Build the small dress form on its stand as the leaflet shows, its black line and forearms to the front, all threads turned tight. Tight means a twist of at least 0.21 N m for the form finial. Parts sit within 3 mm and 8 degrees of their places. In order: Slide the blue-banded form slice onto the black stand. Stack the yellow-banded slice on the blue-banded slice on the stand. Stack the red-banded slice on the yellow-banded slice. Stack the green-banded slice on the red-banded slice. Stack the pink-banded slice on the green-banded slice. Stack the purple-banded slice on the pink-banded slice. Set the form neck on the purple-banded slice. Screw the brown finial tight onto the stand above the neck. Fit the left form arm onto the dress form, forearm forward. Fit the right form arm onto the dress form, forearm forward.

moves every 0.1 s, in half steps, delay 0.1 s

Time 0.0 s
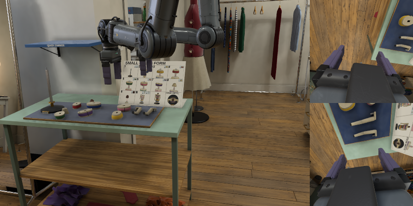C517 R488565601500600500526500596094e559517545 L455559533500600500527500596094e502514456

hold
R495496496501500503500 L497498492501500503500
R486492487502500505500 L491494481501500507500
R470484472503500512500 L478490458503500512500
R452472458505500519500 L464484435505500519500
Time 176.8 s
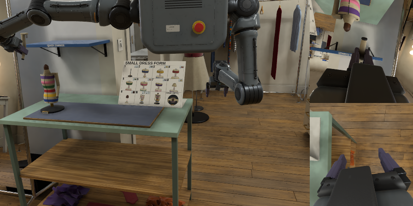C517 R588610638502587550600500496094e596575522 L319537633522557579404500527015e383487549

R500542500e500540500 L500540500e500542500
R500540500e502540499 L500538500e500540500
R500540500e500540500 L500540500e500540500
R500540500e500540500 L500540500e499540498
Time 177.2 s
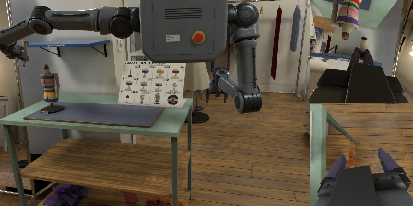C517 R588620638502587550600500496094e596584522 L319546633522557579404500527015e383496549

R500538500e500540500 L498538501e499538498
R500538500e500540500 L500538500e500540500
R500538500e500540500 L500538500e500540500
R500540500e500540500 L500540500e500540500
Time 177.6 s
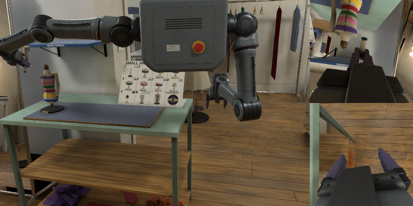C517 R588630638502587550600500496094e596595522 L319556633522557579404500527015e383507549

R500542500e500540500 L500540500e500542500
R500542500e500540500 L500542500e500542500
R500540500e500540500 L500542500e499540498
R500540500e500540500 L500540500e499540498
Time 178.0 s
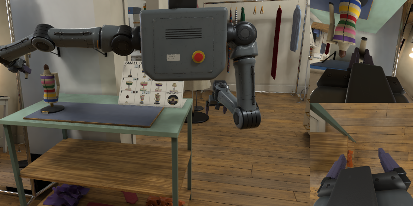C517 R588638638502587550600500496094e596602522 L319564633522557579404500527015e383514549

R500538500e500540500 L500536500e500538500
R500538500e500540500 L500538500e500538500
R500540500e500540500 L500540500e500540500
R500540500e500540500 L500540500e500540500
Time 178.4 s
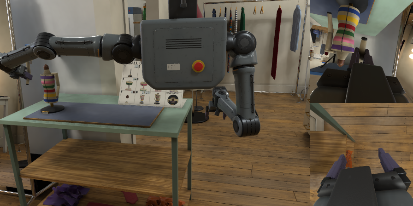C517 R588648638502587550600500496094e596613522 L319574633522557579404500527015e383525549

R500540500e500540500 L500540500e500540500
R500536500e503540500 L500536500e499538498
R500528500e507540503 L500528500e500534497
R500520500e505532504 L500520500e500524497
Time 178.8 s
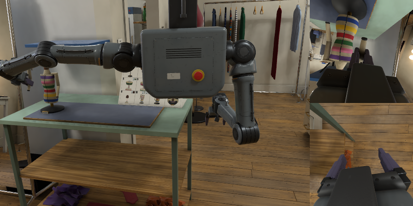C517 R588655638502587550600500496094e596620522 L319582633522557579404500527015e383532549

R500512500e501516502 L500512500
hold
hold
hold
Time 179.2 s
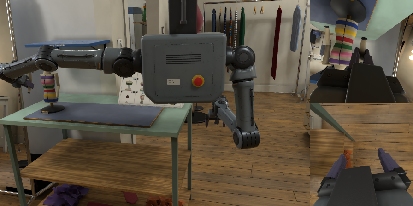C517 R588658638503587550600500496094e597624522 L319584633522557579404500527015e383535549

L500502500
hold
L501500504
L504502519
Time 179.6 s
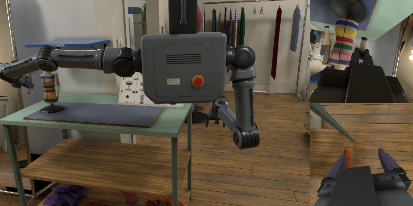C517 R588658638502587550600500496094e597624522 L319584633522557579404500527015e383535549

L508506536
L515508551
L516508560502500499500
L512508555
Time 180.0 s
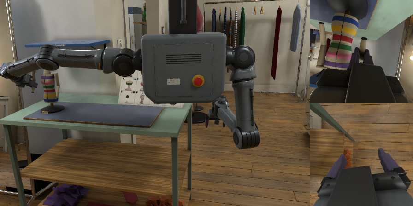C517 R588658638503587550600500496094e597624522 L322586644523556579404501527015e383535554

L510506542501500502500
L507502527
hold
hold
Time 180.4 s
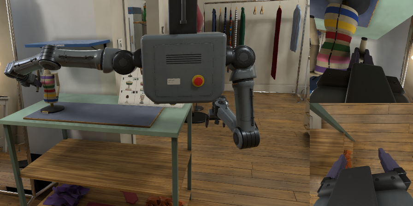C517 R588658638503587550600500496094e597624522 L323587650523556580404500527015e384535556

hold
R500504500
R500510500e500512500 Le500506500
R500520500e501522502 Le500512500
R500526500e501530502 L500498500e502514499
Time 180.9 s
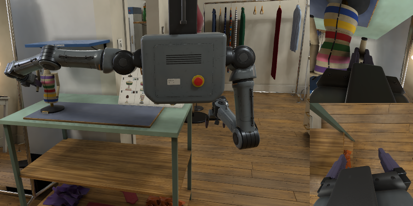C517 R588660638502587550600500496094e597627522 L323587650522556580404500527015e384536556

R500530500e501532502 Le502514496
R498532501e500532500 Le502516496
R500530500e500530500 L500500500e500514497
R500522500e500524500 Le502512499
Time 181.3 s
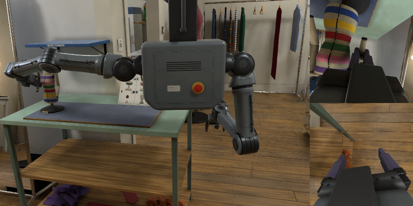C517 R588666638502587550600500496094e597632522 L323587650522556580404500527015e384539556

R500514500e500514500 L500502500
hold
hold
hold
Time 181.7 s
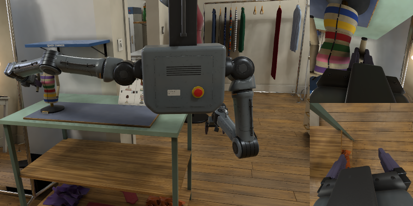C517 R588669638502587550600500496094e597636522 L323587650523556580404500527015e384540556

hold
L504504499
L508508497500498500500
L506508498
L503508498
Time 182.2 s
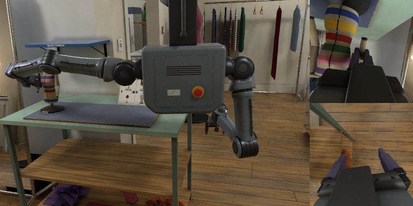C517 R588669638502587550600500496094e597636522 L324588650522556580404500527015e384539555

hold
L500502500
hold
hold
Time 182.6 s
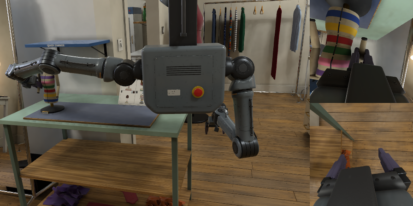C517 R588669638502587550600500496094e597636522 L325589649522556580404500527015e384539554

L500504500
L500508500499502498500
L500510500
L500508500
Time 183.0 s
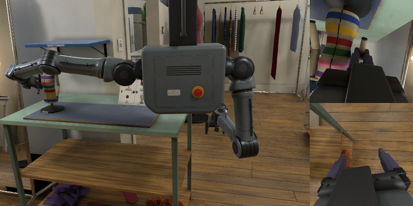C517 R588669638502587550600500496094e597636522 L325590649523556579404501528015e384541555

L500504500
hold
hold
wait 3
L501498502
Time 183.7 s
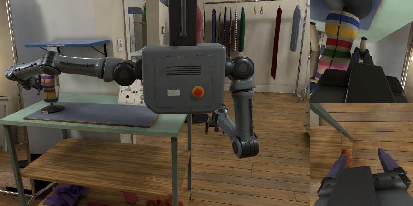C517 R588669638502587550600500496094e597636522 L325591649523556579404501527015e384541555

hold
hold
hold
L500508500
L500514500
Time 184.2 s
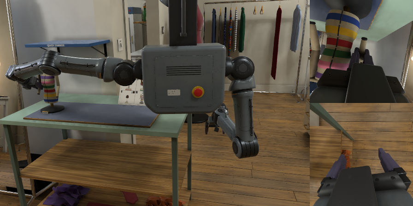C517 R588669638502587550600500496094e597636522 L325591650523556580404500527015e384541555

L500518500500502500500
L500518503498504501500
L500512503498506501500
L501504502500508500500
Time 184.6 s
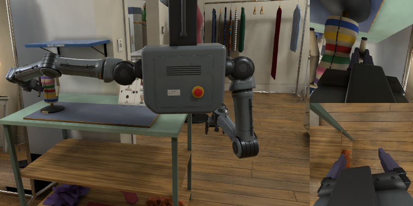C517 R588669638502587550600500496094e597636522 L325594650525556579405500530015e384544557

L501504502500508500500
L501504502500508500500
L501504502497508500500
L501504502497506500500
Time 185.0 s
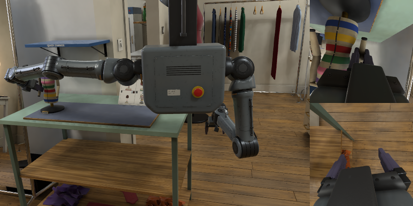C517 R588669638503587550600500496094e597636522 L325594650530556577407500537015e384548561

L501504502500506500500
hold
L500506500497504500500
hold
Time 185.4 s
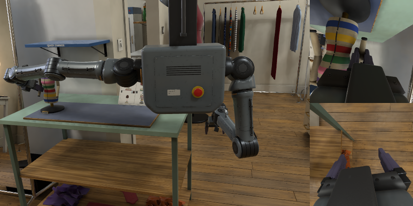C517 R588669638502587550600500496094e597636522 L325594650532556576408500539015e385549563

L500506500499500498500
hold
hold
hold
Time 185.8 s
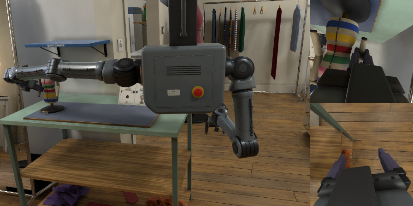C517 R588669638502587550600500496094e597636522 L325594650534556576409500540015e385551566

L500504500
L499504498498498501512
hold
L500504497
hold
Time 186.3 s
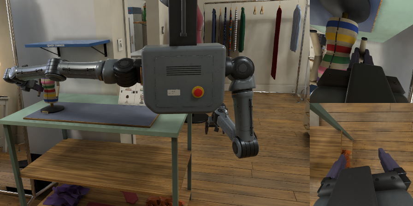C517 R588669638502587550600500496094e597636522 L325594650533556576408500540021e385550565

hold
hold
hold
hold
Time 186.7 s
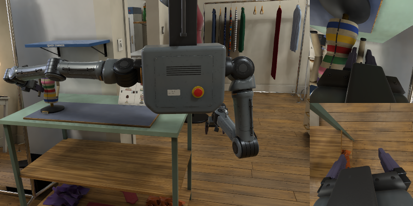C517 R588669638502587550600500496094e597636522 L325595650533556576408500540027e385550564

L498494494
L494488485
L490482473500502500500
L488478462
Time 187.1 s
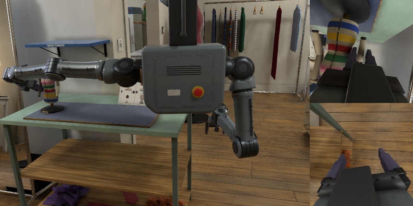C517 R588669638502587550600500496094e597636522 L324593649533556576408500540027e385549564

L495478452500504500500
L505484445500506500500
L513492439500508497500
L525498428500514497500
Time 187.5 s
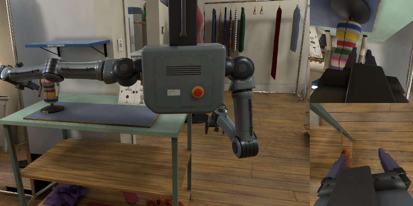C517 R588669638502587550600500496094e597636522 L323589639535557575409500542027e384551559

L532502421502518499500
L533504419500518500500
L533506429500516500500
L524506451500512500500
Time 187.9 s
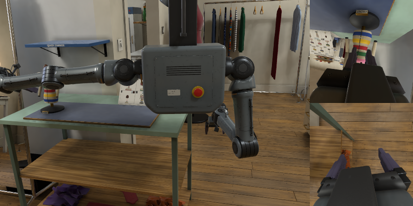C517 R588669638502587550600500496094e597636522 L328589622543557570415500552027e383558554

L513502471500508497500
L508500487
L502500496500502500500
hold
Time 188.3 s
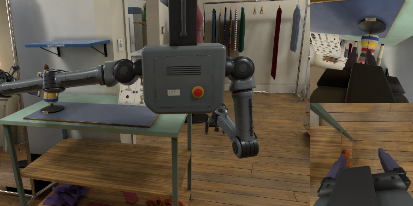C517 R588669638502587550600500496094e597636522 L331590614547556568418500557027e384562553

hold
hold
hold
hold
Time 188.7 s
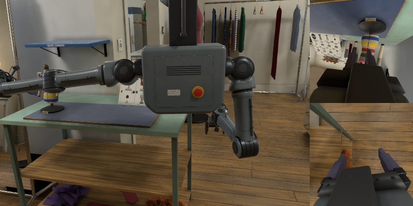C517 R588669638502587550600500496094e597636522 L331590614547556568418500557027e384562553

hold
hold
hold
hold
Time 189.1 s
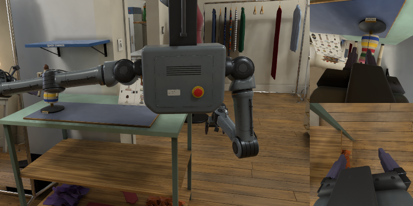C517 R588669638502587550600500496094e597636522 L331590614547556568418500557027e384562553

done
